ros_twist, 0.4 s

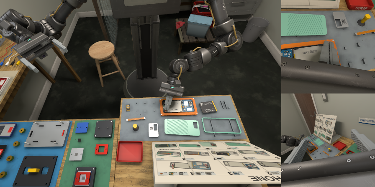R 498 -366 345, 65 76 -7, 76 -65 2, 110. L 580 65 39, 71 -30 -63, -39 -92 0, 1. Camera 874 -42 675, -52 -3 -85, 5 100 -6

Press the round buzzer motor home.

right_twist: {linear: {x: 0.000, y: 0.000, z: 0.000}, angular: {x: 0.00, y: 0.00, z: 0.00}}
right_gripper: {position: 0.110}
left_twist: {linear: {x: 0.005, y: -0.003, z: -0.007}, angular: {x: 0.00, y: 0.00, z: 0.00}}
left_gripper: {position: 0.000}
